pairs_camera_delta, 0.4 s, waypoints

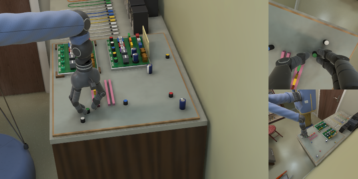R -178 65 1736, 2 81 59, -92 25 -31, 20, tips 0 -22 176, 15 21 178, -15 21 178. Base. Camera 1112, -3 -81 -59

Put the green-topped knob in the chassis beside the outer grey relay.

position x=-1 y=+4 z=+3 rotation rx=+0.1 ry=+0.1 rz=-0.1 grip=-1 thumb thumb_x=+0 thumb_y=+2 thumb_z=+0 index index_x=+0 index_y=-1 index_z=+0 middle middle_x=+0 middle_y=-2 middle_z=+0
